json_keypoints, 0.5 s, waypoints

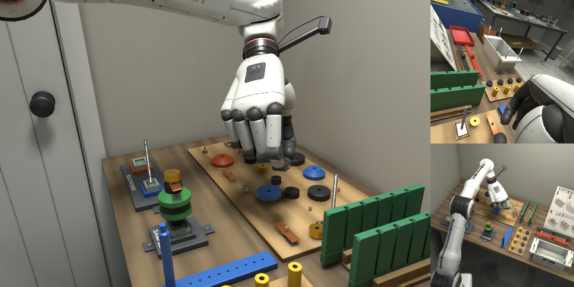R 619 -315 961, 8 -24 -97, -93 -36 1, 6, tips 24 47 155, 25 86 156, 8 61 105, -14 57 94, -31 56 85. Camera 155 -610 1228, 65 66 -38, 69 -72 -5
{"arm": {"points": [609.3, -285.6, 1077.0, 631.4, -309.9, 960.9, 607.2, -319.3, 961.2], "thumb": [24.5, 46.7, 154.6], "index": [25.5, 86.3, 156.3], "middle": [8.4, 61.4, 105.2], "ring": [-14.0, 57.2, 94.0], "little": [-30.6, 55.7, 84.7]}}

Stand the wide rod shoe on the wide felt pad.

{"arm": {"points": [619.8, -357.5, 1083.1, 641.9, -382.5, 967.2, 617.6, -391.4, 967.3], "thumb": [24.3, 46.6, 154.2], "index": [25.1, 86.5, 156.2], "middle": [8.2, 61.4, 105.3], "ring": [-14.1, 56.9, 93.9], "little": [-29.8, 55.7, 84.5]}}
